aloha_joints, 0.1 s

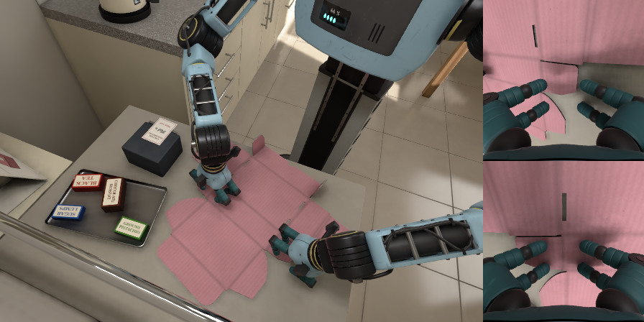R joints 42 23 -70 84 48 -83 -35, 446 -88 -1, 0 0 -100, 0 100 0, 39, tips 19 -28 112, 19 28 112, -19 27 112, -19 -28 112. L joints 50 48 -79 88 84 -57 -57, 458 166 15, 0 -38 -92, 1 92 -38, 40, tips 19 28 112, 19 -28 112, -19 -28 112, -19 28 112. Torso joints 732. Base. Camera 696 184 666, -46 -35 -81, -66 75 5
[0.880, 0.830, -1.383, 1.528, 1.462, -0.990, -1.003, 0.36, 0.019, 0.028, 0.112, 0.019, -0.028, 0.112, -0.019, -0.028, 0.112, -0.019, 0.028, 0.112, 0.742, 0.409, -1.216, 1.458, 0.833, -1.454, -0.614, 0.35, 0.019, -0.028, 0.112, 0.019, 0.028, 0.112, -0.019, 0.027, 0.112, -0.019, -0.028, 0.112, 0.732, 0.000, 0.000, 0.000]

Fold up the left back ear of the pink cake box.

[0.877, 0.821, -1.385, 1.518, 1.458, -0.986, -1.003, 0.35, 0.019, 0.028, 0.112, 0.019, -0.029, 0.113, -0.019, -0.028, 0.112, -0.019, 0.028, 0.111, 0.737, 0.405, -1.220, 1.443, 0.830, -1.443, -0.618, 0.37, 0.019, -0.028, 0.112, 0.019, 0.029, 0.113, -0.019, 0.029, 0.113, -0.019, -0.029, 0.113, 0.731, 0.000, 0.000, 0.000]
